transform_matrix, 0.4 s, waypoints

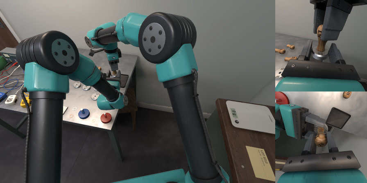R 675 16 226, 0 0 -100, 99 16 0, 33. L 667 20 180, 94 -28 20, -29 -96 0, 51. Camera 47 -13 699, 65 -11 -75, -17 -99 0
right matrix: -0.159 0.987 0.002 0.675 0.987 0.159 -0.001 0.016 -0.001 0.002 -1.000 0.226; gripper: 0.033
left matrix: -0.193 -0.285 0.939 0.667 0.058 -0.959 -0.279 0.020 0.980 0.001 0.201 0.180; gripper: 0.051

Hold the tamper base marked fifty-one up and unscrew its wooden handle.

right matrix: -0.850 0.527 -0.001 0.675 0.527 0.850 0.000 0.016 0.001 -0.001 -1.000 0.226; gripper: 0.022
left matrix: -0.193 -0.286 0.939 0.668 0.056 -0.958 -0.280 0.019 0.980 -0.001 0.201 0.180; gripper: 0.040
